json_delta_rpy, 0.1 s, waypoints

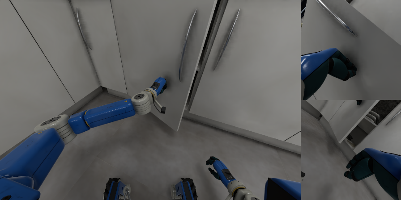R 331 -317 173, 42 3 -91, 91 8 42, 10, tips 15 34 124, 21 60 126, 4 60 125. L 639 -78 472, 68 -36 -64, -57 30 -76, 0, tips 13 -40 123, 22 -48 125, 5 -49 125. Base. Head 0 41. Camera 135 0 819, 75 0 -66, 0 -100 0

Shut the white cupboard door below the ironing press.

{"right": {"rotation": {"roll": 0.0, "pitch": 0.7, "yaw": 0.4}, "thumb": {"thumb_x": 0.2, "thumb_y": 0.0, "thumb_z": 0.0}, "index": {"index_x": 0.0, "index_y": -0.1, "index_z": 0.0}, "middle": {"middle_x": 0.0, "middle_y": 0.1, "middle_z": 0.0}}, "left": {"position": {"x": 27.0, "y": -22.7, "z": 4.9}, "rotation": {"roll": -0.5, "pitch": -0.1, "yaw": -3.9}, "thumb": {"thumb_x": 0.5, "thumb_y": -2.6, "thumb_z": -1.2}, "index": {"index_x": 0.4, "index_y": -0.8, "index_z": 0.2}, "middle": {"middle_x": 0.0, "middle_y": 0.3, "middle_z": -0.1}}, "head": {"pan": -0.2, "tilt": 0.0}}
